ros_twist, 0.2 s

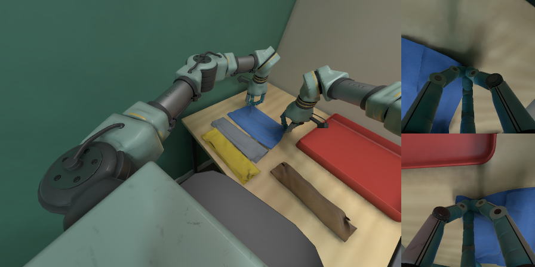R 645 3 32, 17 -6 -98, -60 78 -15, 0, tips 0 -3 148, 5 6 147, -8 5 143. L 711 212 33, 22 4 -97, 81 55 21, 0, tips 0 2 147, 6 -7 148, -8 -6 144. Base. Camera 86 50 482, 49 41 -77, 64 -77 0

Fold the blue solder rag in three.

right_twist: {linear: {x: -0.003, y: -0.007, z: 0.001}, angular: {x: 0.02, y: -0.02, z: 0.00}}
right_gripper: {position: 0.001}
right_thumb: {thumb_x: 0.000, thumb_y: 0.000, thumb_z: 0.000}
right_index: {index_x: 0.000, index_y: 0.000, index_z: 0.000}
right_middle: {middle_x: 0.000, middle_y: 0.000, middle_z: 0.000}
left_twist: {linear: {x: 0.006, y: -0.011, z: 0.000}, angular: {x: -0.02, y: -0.05, z: -0.03}}
left_gripper: {position: 0.000}
left_thumb: {thumb_x: 0.000, thumb_y: 0.000, thumb_z: 0.000}
left_index: {index_x: 0.000, index_y: 0.000, index_z: 0.000}
left_middle: {middle_x: 0.000, middle_y: 0.000, middle_z: 0.000}
cmd_vel: {linear: {x: 0.000, y: 0.000}, angular: {z: 0.00}}
